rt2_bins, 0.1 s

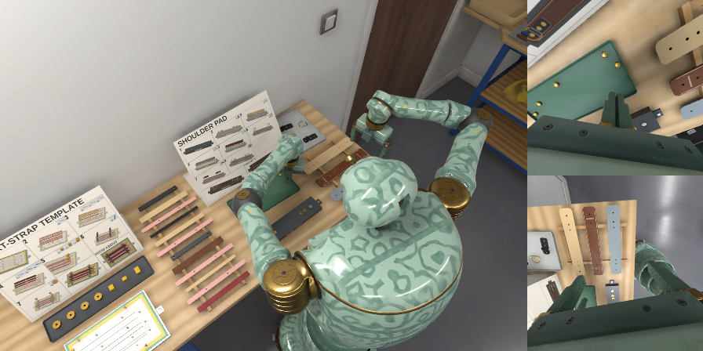R 394 -284 245, 0 0 -100, -94 -34 0, 110. L 506 -30 69, -2 2 -100, -58 -82 -1, 2. Base. Camera -149 390 1277, 50 -24 -84, -47 -88 -3

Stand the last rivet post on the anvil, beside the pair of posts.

0 128 128 128 128 128 128 0 111 122 130 130 132 138 254 128 128 128
